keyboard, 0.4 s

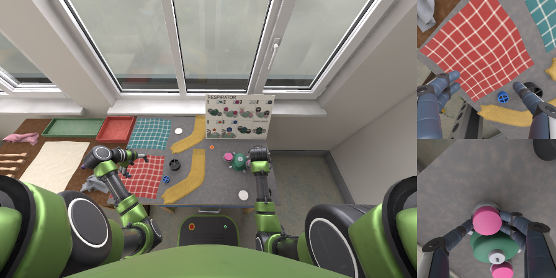R 261 828 361, 0 100 0, -48 0 -88, 42, tips 0 -30 145, 12 30 146, -12 29 146. L -380 749 300, 0 100 0, 71 0 71, 93, tips 0 56 145, 12 -54 146, -12 -54 146. Base. Head 0 57. Camera 1633, 0 84 54, 100 0 0

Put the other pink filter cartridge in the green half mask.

R> r1 w1 z5 thumb 0 -11 2 index 0 10 1 middle 0 10 1
